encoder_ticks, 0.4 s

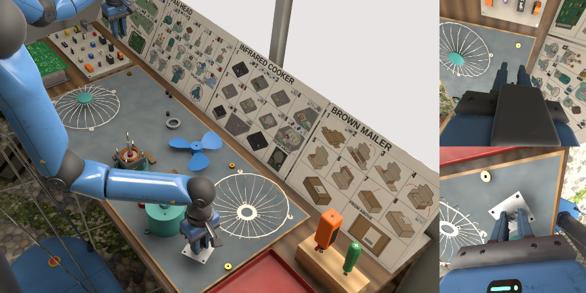R joints 41 2 85 0 -87 -132, 356 -454 67, 0 0 -100, -100 -2 0, 21. L joints 19 38 58 0 -95 71, 620 399 211, 0 1 -100, 100 0 0, 24. Torso joints 822. Base. Camera -72 -1022 1131, 46 55 -70, 78 -62 3
2513,2070,3015,2048,1058,549,21,2261,2475,2707,2044,963,2860,24,822,0,0,2048

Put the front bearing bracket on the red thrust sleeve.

2445,2018,3222,2051,903,644,0,2260,2475,2707,2043,963,2860,24,822,0,0,2048
